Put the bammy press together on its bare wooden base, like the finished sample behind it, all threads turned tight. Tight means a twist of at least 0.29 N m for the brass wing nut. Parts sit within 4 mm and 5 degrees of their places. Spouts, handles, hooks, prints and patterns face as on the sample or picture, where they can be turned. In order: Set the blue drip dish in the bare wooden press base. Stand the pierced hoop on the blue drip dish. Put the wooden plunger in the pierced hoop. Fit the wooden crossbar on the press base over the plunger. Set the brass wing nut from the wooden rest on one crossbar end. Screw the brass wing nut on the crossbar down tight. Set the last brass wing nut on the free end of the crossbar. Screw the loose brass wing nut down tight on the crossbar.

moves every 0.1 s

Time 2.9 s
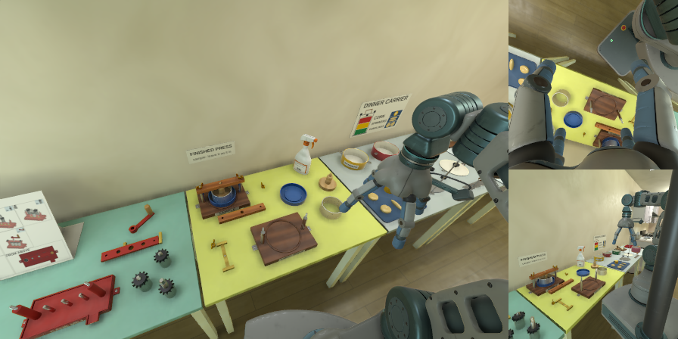C543 R582610331500600500400500503161t500407658i593500658m500593658r407500658e580553262

hold
B505500500
B519500499
B534500497
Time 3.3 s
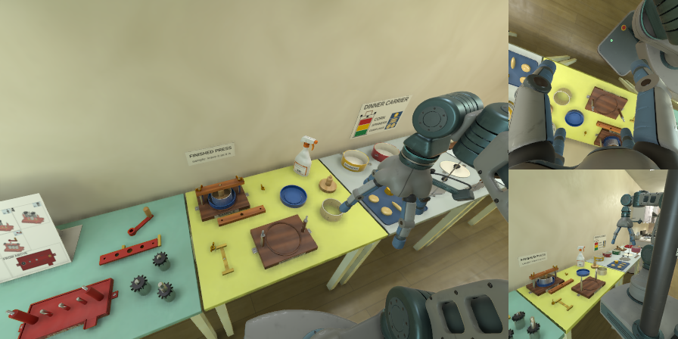C543 R582609332500600501400500503161t500407658i593500658m500593658r407500658e580553261

B542500496
B540500496
B530500497
hold
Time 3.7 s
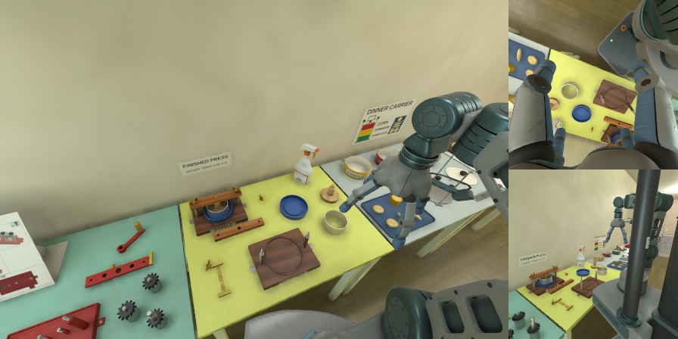C543 R582610331500600500400500503161t500407658i593500658m500593658r407500658e580553261

hold
hold
hold
hold
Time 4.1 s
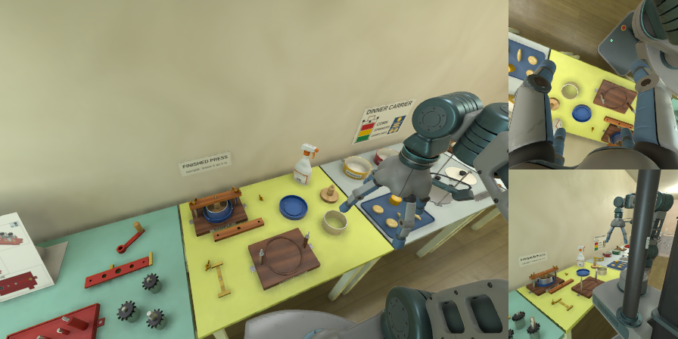C543 R582610331500600500400500503161t500407658i593500658m500593658r407500658e580553262

hold
hold
hold
hold
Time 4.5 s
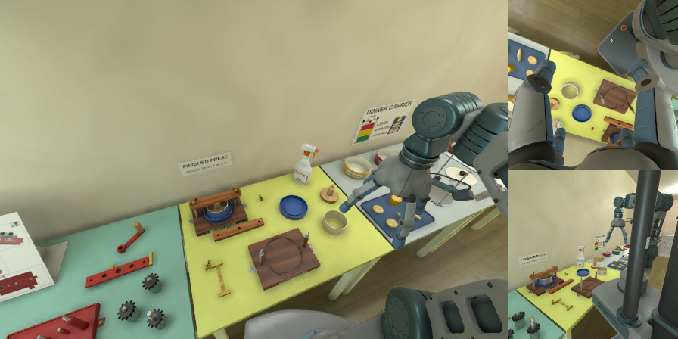C543 R582610331500600500400500503161t500407658i593500658m500593658r407500658e580553262

R499501503
R496504510500500501500
R493509521500501502500
R489514531499502504500e504497529
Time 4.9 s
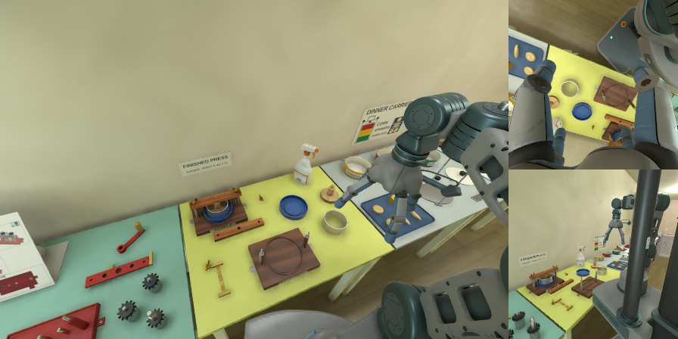C543 R579612338498600500400498504161t500407658i593500658m500593658r407500658e580553266

R485519541499502504500e505498539
R481525549500502504500
R476533555500503504500
R473540559500503504500
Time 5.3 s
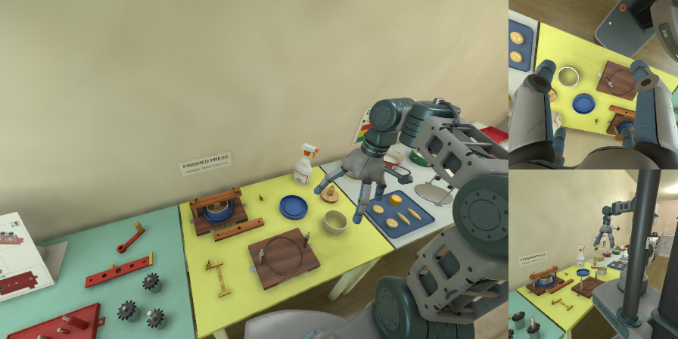C543 R571624358491600498401492507161t500407658i593500658m500593658r407500658e580553286

R472547560500504502500
R470553558501504501500
R469558554501503499500
R471560548501503498500
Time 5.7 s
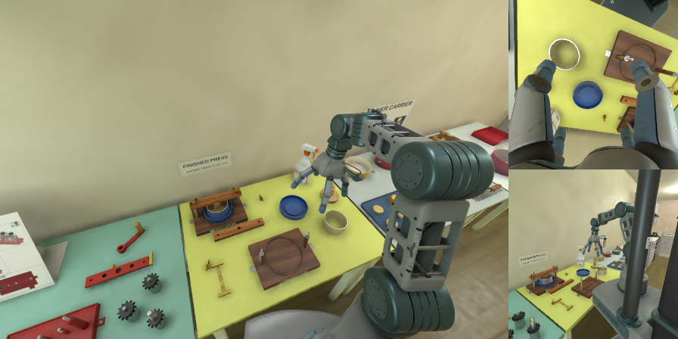C543 R558647381490599497401491512161t500407658i593500658m500593658r407500658e574559312

R473561542502503496500
R476559535503502496500
R479554527503501495500e479527535
R483547520502501495500
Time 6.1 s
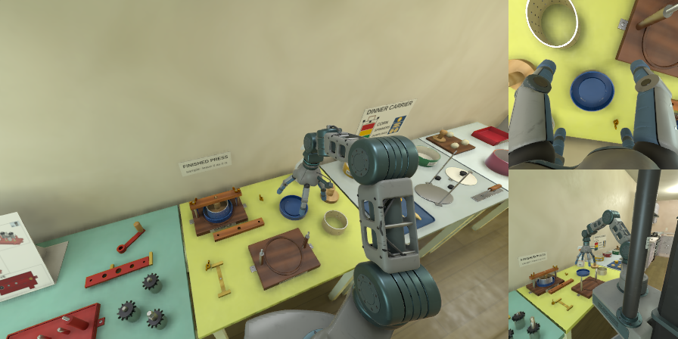C543 R548671394496600498401497514161t500407658i593500658m500593658r407500658e565570332

R487538514502501496500
R491527510502500497500
R495516506
R498506502
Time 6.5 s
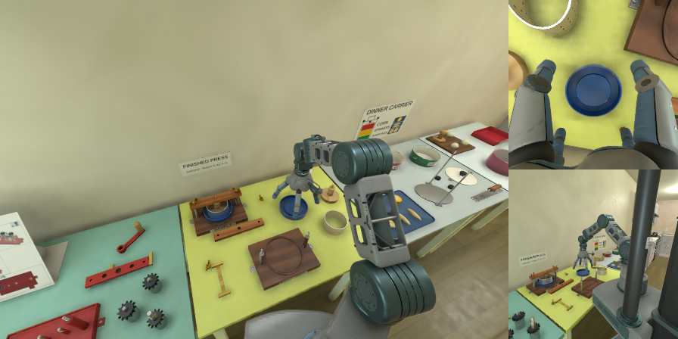C543 R545681398500600499401500515161t500407658i593500658m500593658r407500658e559577339

hold
hold
hold
R500506500t500504500i496500500m500496500r504500500
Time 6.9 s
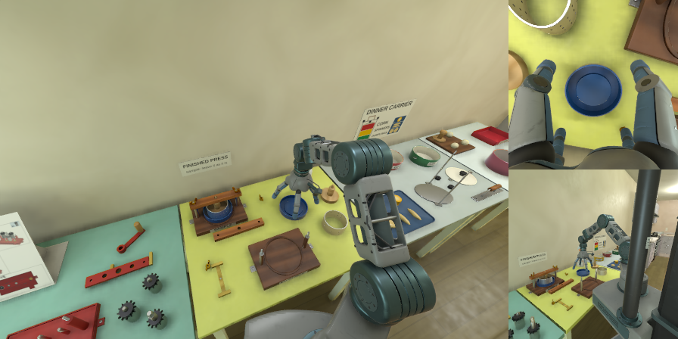C543 R545681398500600500401500515161t500407658i593500658m500593658r407500658e559577339

R499512500t500507501i495500501m500495501r505500501
R499516500t500509503i486500504m500486504r514500504
R499516499t500504500i496500500m500496500r504500500
R499516499t500502499i498500499m500498499r502500499
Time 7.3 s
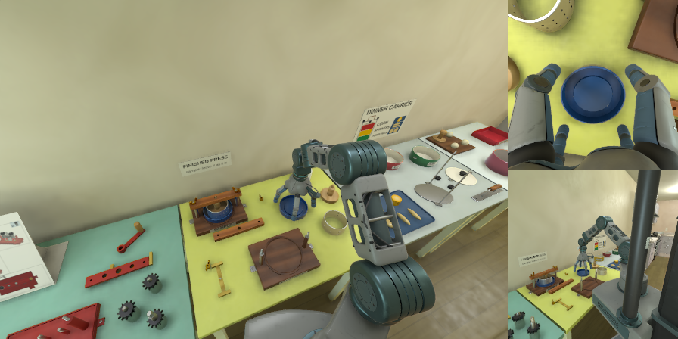C543 R545688398500600500401500515150t500415659i584500660m500584660r416500660e558579341

R499516500
R500515500t500502499i499500499m500499499r501500499
R500513500t500502501i497500501m500497501r503500501
R500507500t500512502i482500503m500482503r518500503
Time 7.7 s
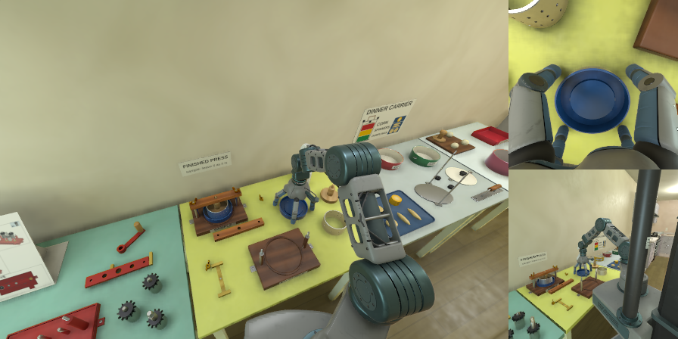C543 R545694398500600500401500515148t500417658i583500658m500583659r417500658e558583343

R500502500t500503501i495500501m500495501r505500501
Rt500511501i484500502m500484502r516500502
Rt500497498i504500498m500504498r496500498
Rt500505500i493500500m500493500r507500500
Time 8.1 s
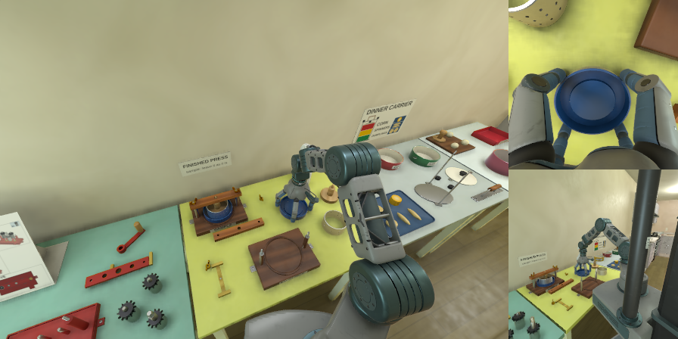C543 R545694398500600500401500515131t500424659i574500660m500574660r425500660e558583343

Rt500512501i481500501m500481501r520500501
R500500500t500522501i468500499m500468499r533500499
Rt500519500
hold
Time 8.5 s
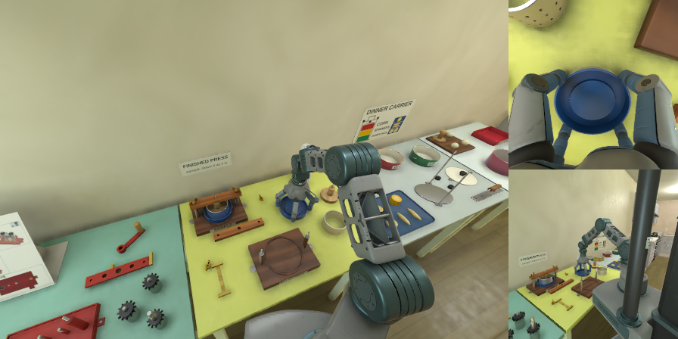C543 R545694398500600500401500515124t500427659i571500660m500570660r428500660e558583344

hold
hold
R500495500
R500489499500501499500
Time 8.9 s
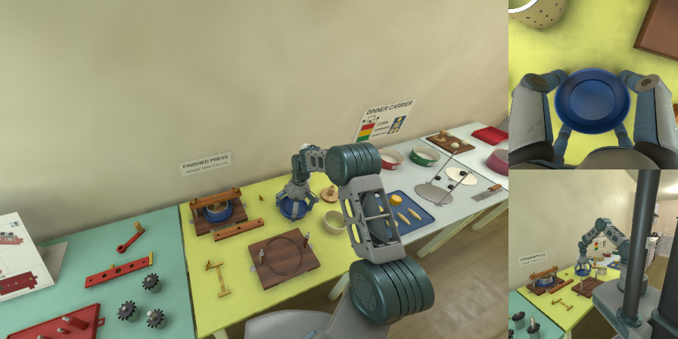C543 R545693397500600500401500515124t500427659i571500660m500570660r428500660e558583343

R498477496500503499500
R496467491500504500500
R494459481500505500500
R492457471500505500500
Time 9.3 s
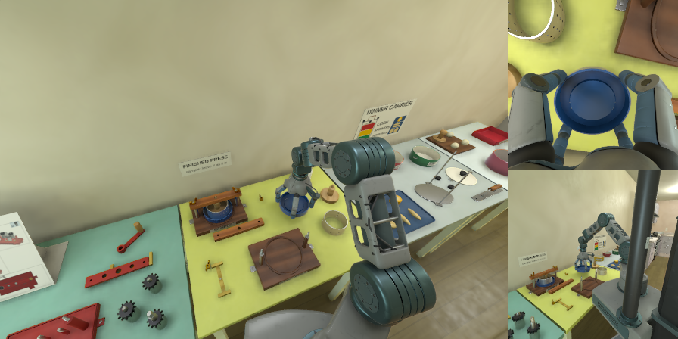C543 R543679392500600500402500521124t500427659i571500660m500570660r428500660e558575336

R488458464500504500500
R487462460500505500500
R487466457499505500500
R486469455499505500500
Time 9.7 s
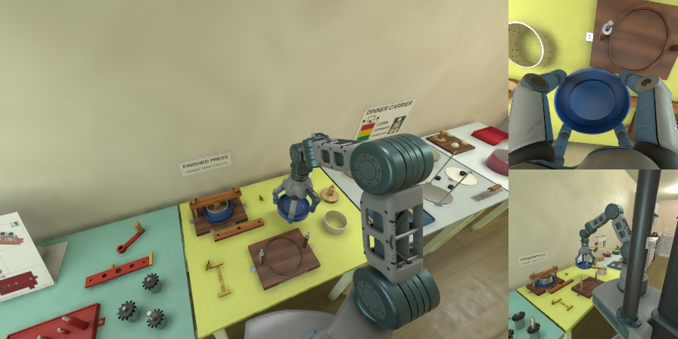C543 R538664375500600501404500528124t500427659i571500660m500570660r428500660e560562320

R486472454499505500500
R485474452499504500500
R484479450499504500500
R484485450499505500500
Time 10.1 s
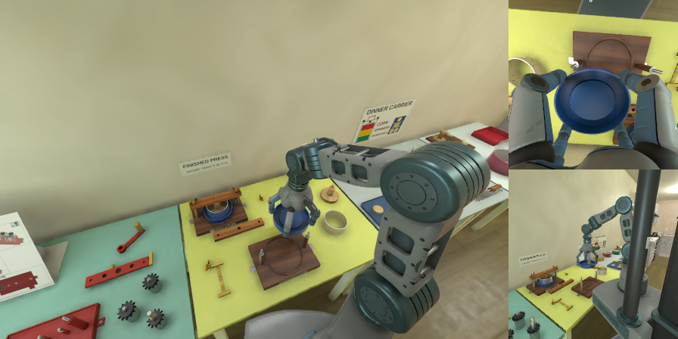C543 R532655355500600501406500534124t500427659i571500660m500570660r428500660e564555303

R484498451499505500500
R485513456499504500500
R490532472
R496546489499501501500e484508519
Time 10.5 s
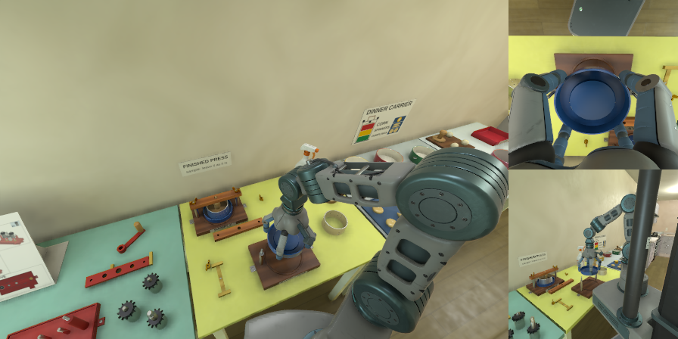C543 R527664340501600501408500539124t500427659i571500660m500570660r428500660e565553296

R500551499e479511527
R501546500e479513527
R500535500500500500500
R500524500
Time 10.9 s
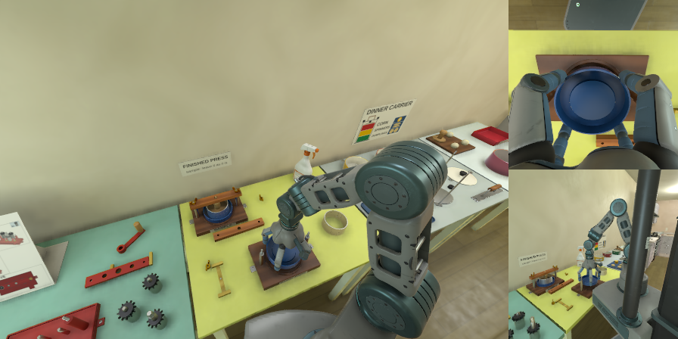C543 R527682340500600500408500539124t500427659i571500660m500570660r428500660e556558306

R501511500
hold
hold
hold
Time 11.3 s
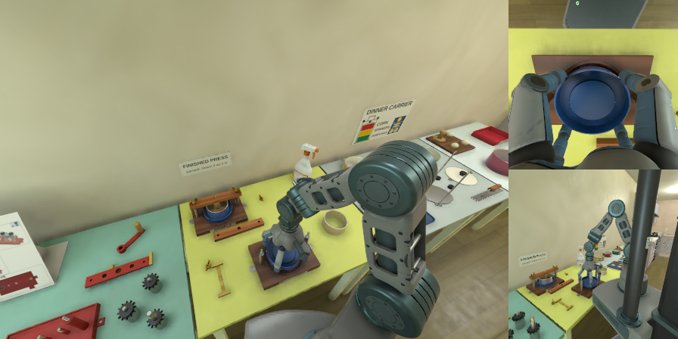C543 R527684340500600500408500539124t500427659i571500660m500570660r428500660e554559308

hold
R500501500
R500503500
R500504500
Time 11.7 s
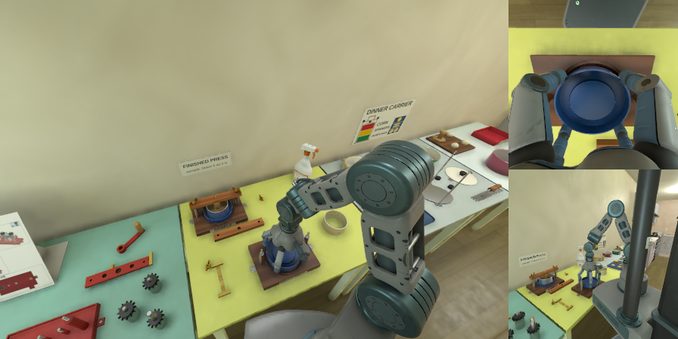C543 R527685340500600500408500539124t500427659i571500660m500570660r428500660e554560309

R500504500
R500504499
R500504500
R500504500
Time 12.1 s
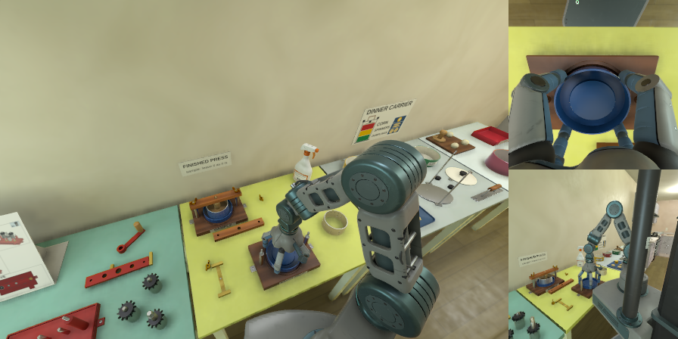C543 R527687340500600500408500539124t500427659i571500660m500570660r428500660e552561311

R500503500
hold
hold
R500502500t500515500i475500499m499476499r525500499
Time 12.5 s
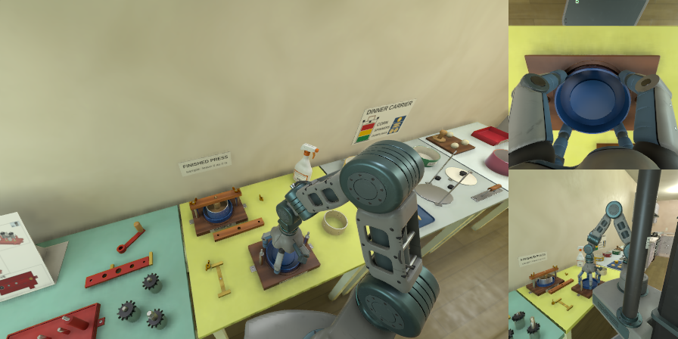C543 R527688340500600500408500539123t500428659i571500660m500570660r429500659e552561311

Rt500506501i490500501m500490501r511500501
Rt500499500i501500500m500501500r499500500
Rt500498500i502500500m500502500r498500500
hold
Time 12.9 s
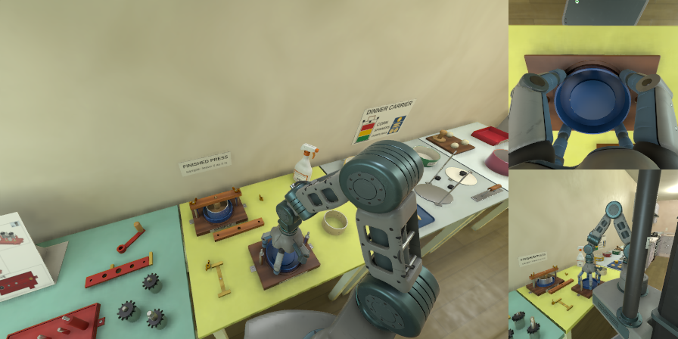C543 R527688340500600500408500539128t500426658i573500659m500572660r426500659e552561311

hold
hold
hold
R501489500r500500501
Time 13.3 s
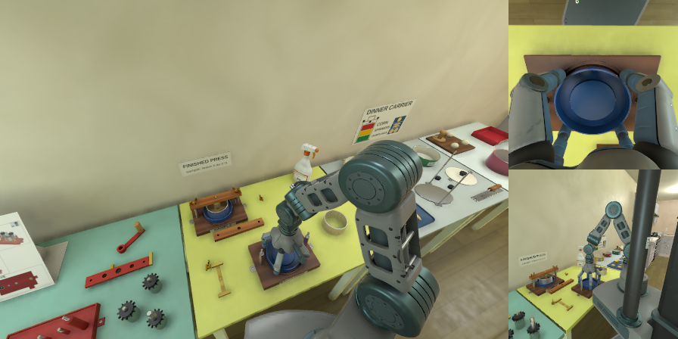C543 R527688340500600500408500539128t500426658i573500659m500573660r426500659e552561311

R503477501t500500501m500499501
R511466506
R521462513t500499499i502500498m500503498r497500498
R532463519m500504497
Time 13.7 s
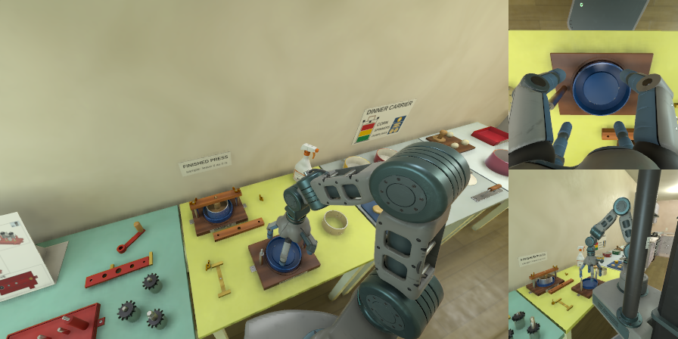C543 R533674344500600500408500539129t500425658i574500659m500573659r425500659e560557304

R539468523
R544474526t500499500i502500500m500504499r497500499
R546479528t500505501i493500501m500493501r506500501
R547484528t500501500i500500499m500499500r502500500
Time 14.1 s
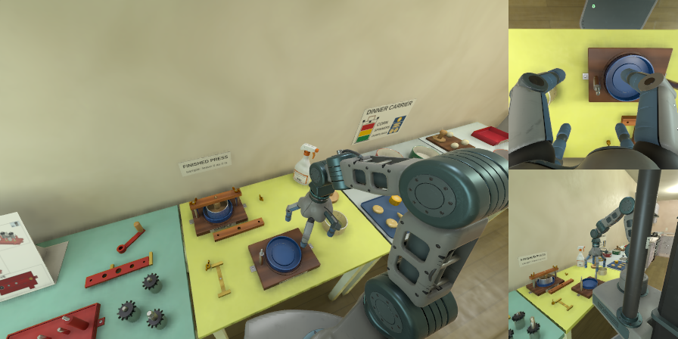C543 R551663355500600500408500539128t500427658i573500658m500574658r425500658e570555300

R548488528t500505500i492500500m500491501r508500501
R549494529t500498499i503500499m500502499r499500499
R549499529
R548508528
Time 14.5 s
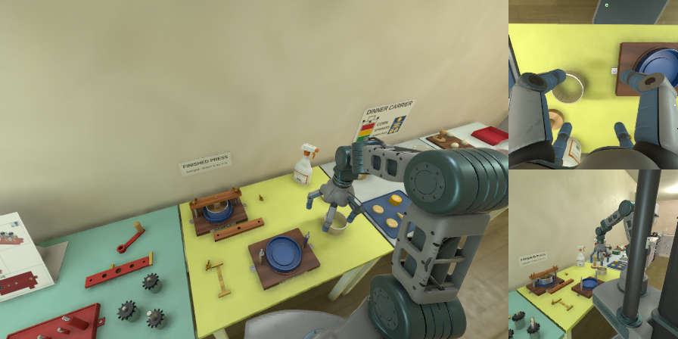C543 R572661367499600499408500539128t500426657i573500658m500573658r426500658e576557305

R545516527m500503500
R535528521t500499500e514518526
R523537515m500501500e512520524
R511534507e506516519
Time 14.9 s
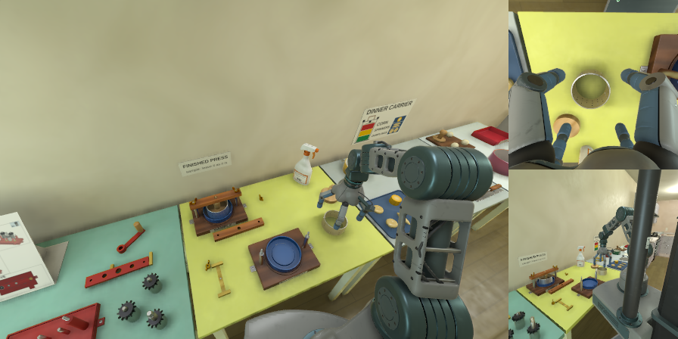C543 R585674375499600499408500539132t500425657i574500657m500575658r425500658e581565316

R503525502
R499514500
hold
hold
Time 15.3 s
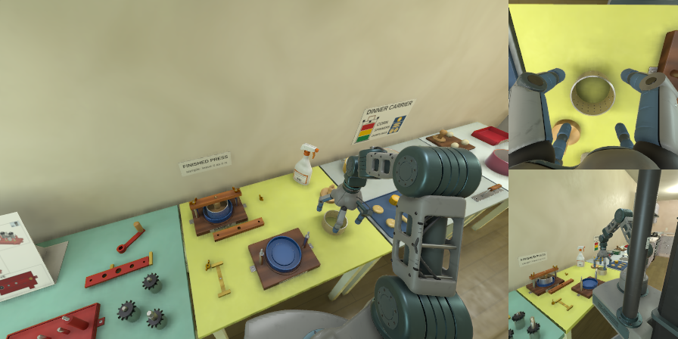C543 R585678375500600500408500539131t500425657i574500657m500575658r425500658e582567320

R499500500
hold
hold
R500505500t500505500i495500500m500490500r510500500
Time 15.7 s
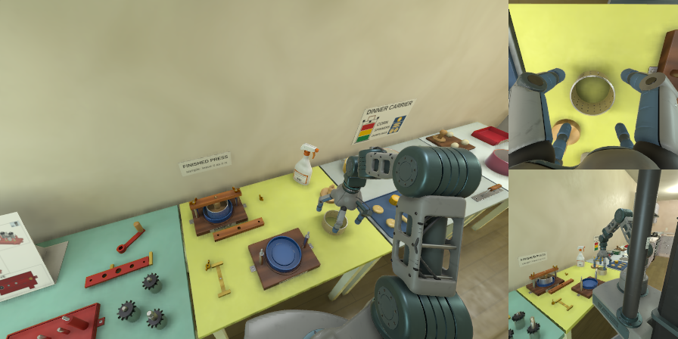C543 R585679375500600500408500539131t500425657i574500657m500575658r425500658e582567320

R500510500
R500513501t500505500i495500500m500495500r505500500
R500512501t500505500i495500500m500496500r504500500
R500512500t500501500i499500500m500499500r501500500
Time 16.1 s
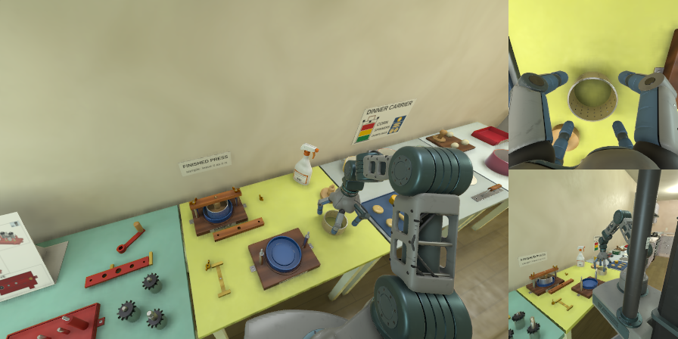C543 R585684375500600500408500539117t500431657i569500657m500567658r433500658e582569322

R500512500t500505500i492500500m500491500r508500500
R500512500t500503500i497500500m500499500r501500500
R500511500t500507500i490500500m500491500r509500500
R500506500t500501500i501500500m500503500r498500500
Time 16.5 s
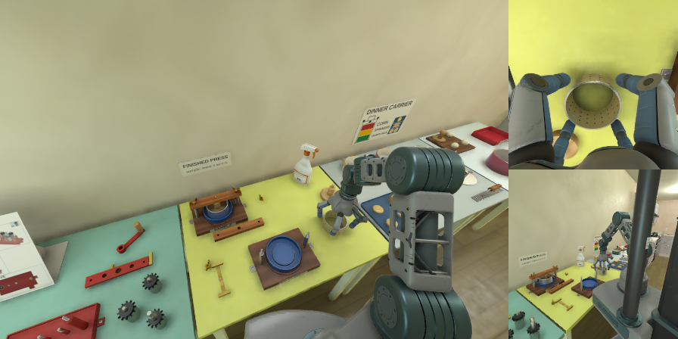C543 R585689375500600500408500539106t500436657i563500657m500561658r439500658e582572325

R500502500i501500500
hold
Rt500512500i488500500m500488500r512500500
Ri488500500m500488500r511500500
